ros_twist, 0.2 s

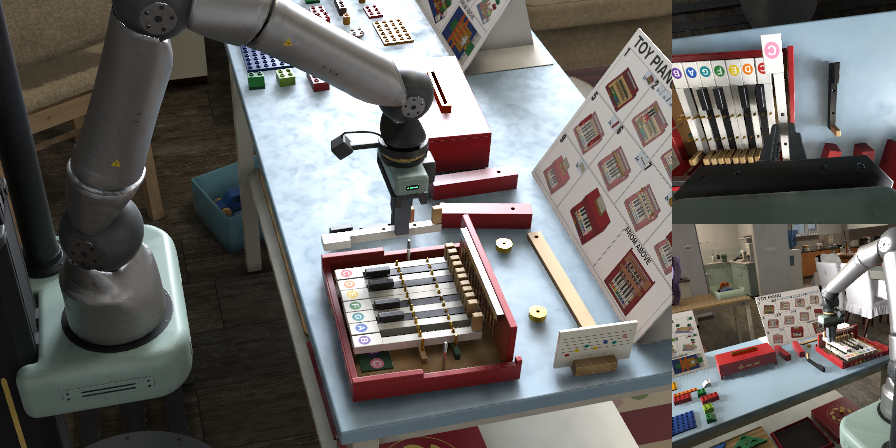R 466 -27 102, 0 1 -100, 2 100 1, 11. Base. Camera 122 -1170 1059, 17 76 -63, 98 -22 -1

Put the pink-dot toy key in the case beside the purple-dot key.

twist: {linear: {x: 0.009, y: -0.240, z: 0.014}, angular: {x: -0.03, y: 0.01, z: -0.03}}
gripper: {position: 0.000}
cmd_vel: {linear: {x: 0.000, y: 0.000}, angular: {z: 0.00}}
